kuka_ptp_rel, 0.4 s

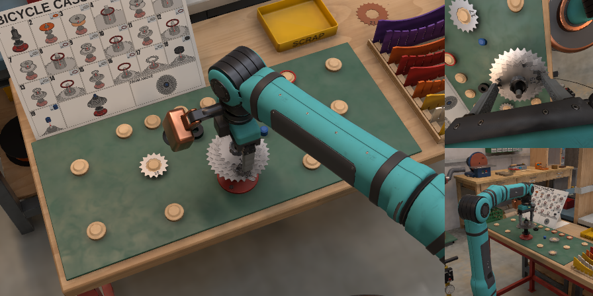R joints -30 -10 108 0 83 -68, 485 242 120, 0 0 -100, -99 -14 0, 89. Camera -157 408 1143, 53 -11 -84, -24 -97 -2

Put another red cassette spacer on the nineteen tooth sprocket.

PTP_REL {A1 1.82, A2 1.78, A3 -6.91, A4 0.02, A5 5.13, A6 -3.34}
GRIP(79.1)
